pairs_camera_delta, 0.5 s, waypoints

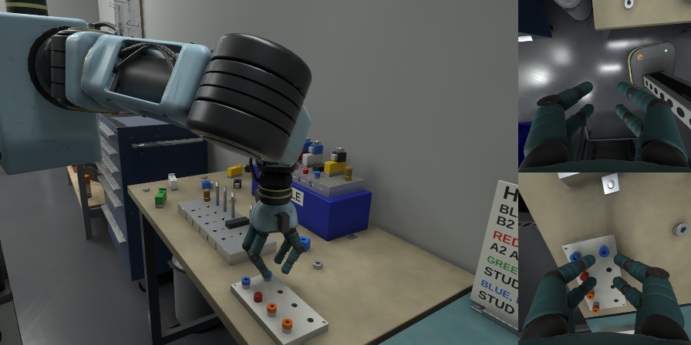R 25 177 684, -2 95 30, 94 -8 33, 24, tips 18 -20 131, 19 20 131, -19 20 131, -19 -20 131. L -556 -104 1143, -3 95 30, 46 28 -84, 32, tips 19 24 131, 19 -24 131, -19 -24 131, -19 24 131. Base. Camera 1288, 2 -95 -30

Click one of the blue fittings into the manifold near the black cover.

R: position x=-2 y=+23 z=+8 grip=+1 thumb thumb_x=+0 thumb_y=+0 thumb_z=+0 index index_x=+0 index_y=+0 index_z=+0 middle middle_x=+0 middle_y=+0 middle_z=+0 ring ring_x=+0 ring_y=+0 ring_z=+0 | L: position x=+0 y=+0 z=+0 grip=+1 thumb thumb_x=+0 thumb_y=+0 thumb_z=+0 index index_x=+0 index_y=+0 index_z=+0 middle middle_x=+0 middle_y=+0 middle_z=+0 ring ring_x=+0 ring_y=+0 ring_z=+0 | base forward=+0 left=+0 turn_left=+0.0
